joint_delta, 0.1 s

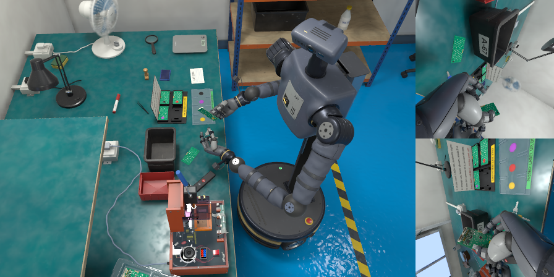R joints -43 7 2 139 0 -29 149, 387 -238 192, 92 38 12, 31 -50 -81, 19, tips 15 24 124, 16 70 125, 7 45 63, -10 43 56, -22 42 51. L joints 32 25 -74 96 141 -3 53, 446 -139 189, 8 -88 46, -48 37 79, 27, tips 15 -17 124, 15 -76 125, 6 -43 74, -10 -41 66, -21 -39 59. Torso joints 737. Base. Camera 758 838 1542, -19 -56 -81, -95 32 0

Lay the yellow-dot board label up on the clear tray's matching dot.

R511497511510467410472484t501511497i501489497m500500500r500500500l500500500 L499536517511459474462499t500500500i500500500m500500500r500500500l500500500 B500500500
